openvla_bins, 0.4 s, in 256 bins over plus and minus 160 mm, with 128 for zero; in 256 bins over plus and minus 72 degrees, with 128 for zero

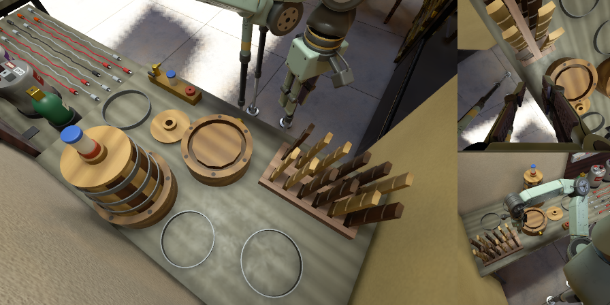R 151 -119 506, -4 47 88, -89 38 -24, 31. Base. Camera 652, -1 -45 -89

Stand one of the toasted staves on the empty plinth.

152 151 129 129 157 189 65 128 128 128
